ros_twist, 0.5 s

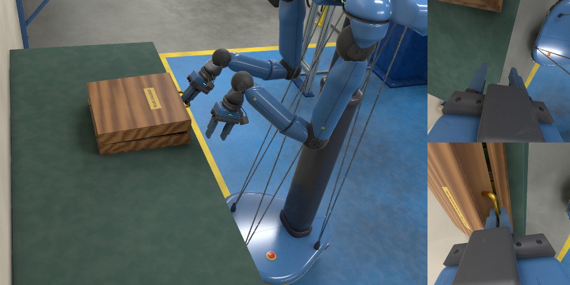R 434 -227 91, 59 -3 -81, -81 2 -59, 10. L 410 52 130, 29 -1 -96, -95 4 -29, 50. Base. Camera 974 1208 1162, -33 -69 -64, -93 35 11

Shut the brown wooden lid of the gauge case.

right_twist: {linear: {x: -0.005, y: 0.000, z: -0.050}, angular: {x: -0.01, y: 0.03, z: 0.00}}
right_gripper: {position: 0.000}
left_twist: {linear: {x: 0.000, y: 0.000, z: 0.000}, angular: {x: 0.00, y: 0.00, z: 0.00}}
left_gripper: {position: 0.050}
cmd_vel: {linear: {x: 0.000, y: 0.000}, angular: {z: 0.000}}
